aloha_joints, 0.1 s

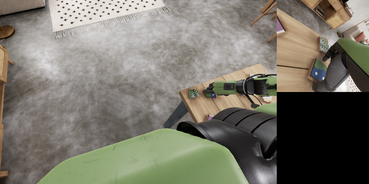R joints -59 86 83 34 24, 290 -488 23, 28 -9 -96, 44 90 4, 41, tips 15 8 124, 15 85 125, 6 43 74, -10 40 66. Torso joints 746. Base. Head -17 64. Camera 109 -19 679, 42 -13 -90, -30 -95 0
[-1.029, 1.495, 1.455, 0.602, 0.420, 0.43, 0.015, 0.008, 0.124, 0.015, 0.085, 0.125, 0.006, 0.043, 0.074, -0.010, 0.040, 0.066, 0.746, 0.000, 0.000, 0.000, -0.302, 1.121]

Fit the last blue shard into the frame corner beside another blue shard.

[-1.028, 1.483, 1.478, 0.550, 0.412, 0.35, 0.015, 0.014, 0.124, 0.015, 0.080, 0.125, 0.006, 0.043, 0.074, -0.010, 0.040, 0.065, 0.746, 0.000, 0.000, 0.000, -0.303, 1.121]
